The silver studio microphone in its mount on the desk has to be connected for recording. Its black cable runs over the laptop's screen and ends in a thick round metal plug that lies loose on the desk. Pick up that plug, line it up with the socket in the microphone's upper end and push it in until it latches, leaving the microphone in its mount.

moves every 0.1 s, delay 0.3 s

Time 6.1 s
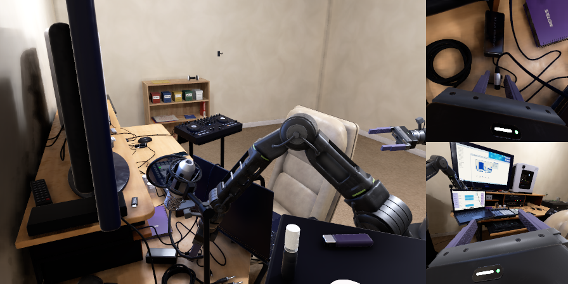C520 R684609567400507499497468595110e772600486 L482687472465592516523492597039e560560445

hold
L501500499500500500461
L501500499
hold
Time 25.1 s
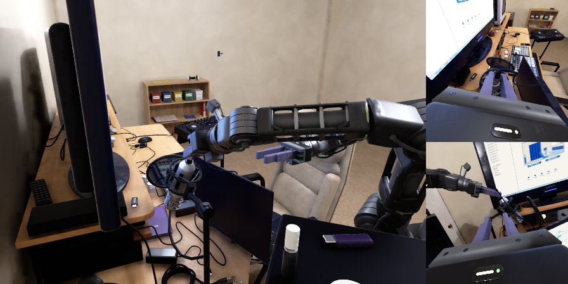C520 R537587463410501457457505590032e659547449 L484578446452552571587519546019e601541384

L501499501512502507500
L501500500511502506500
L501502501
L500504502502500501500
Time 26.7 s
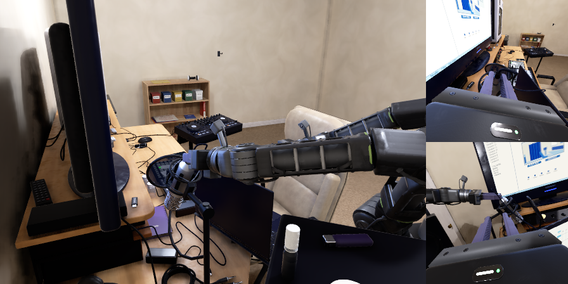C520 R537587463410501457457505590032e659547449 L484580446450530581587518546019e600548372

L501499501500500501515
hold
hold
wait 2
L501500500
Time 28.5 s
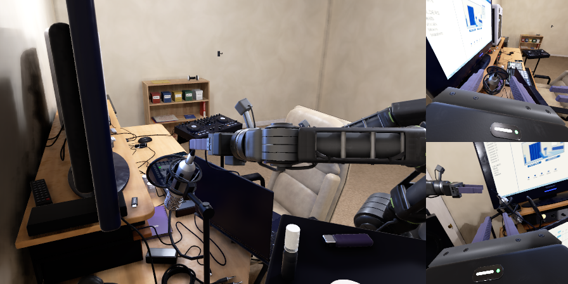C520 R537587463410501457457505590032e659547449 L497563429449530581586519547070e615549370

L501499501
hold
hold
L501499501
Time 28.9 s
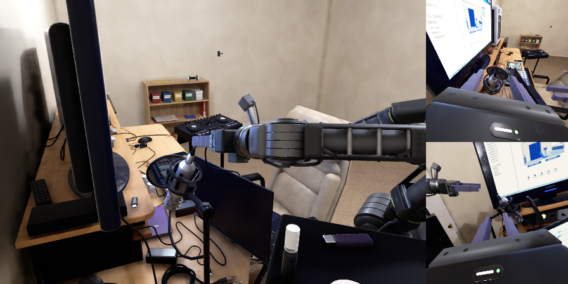C520 R537587463410501457457505590032e659547449 L498562427450530581587519546070e616548371

hold
L501499501
hold
hold
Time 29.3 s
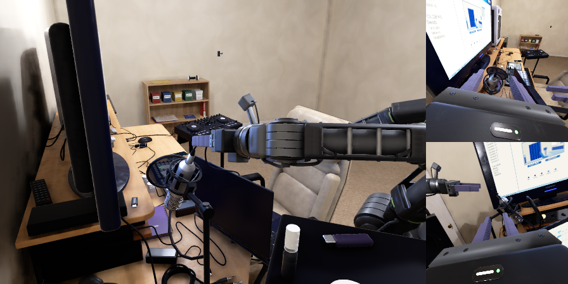C520 R537587463410501457457505590032e659547449 L498561428450530581587519546070e616548371

hold
hold
hold
hold
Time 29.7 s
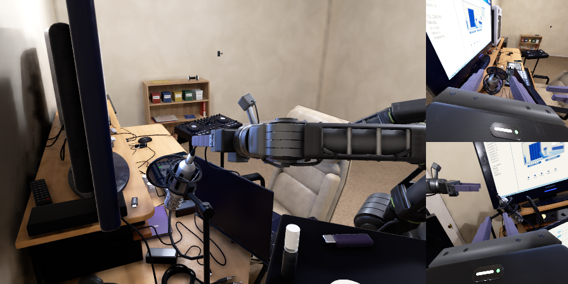C520 R537587463410501457457505590032e659547449 L498561428450530581587519546070e616548371

done
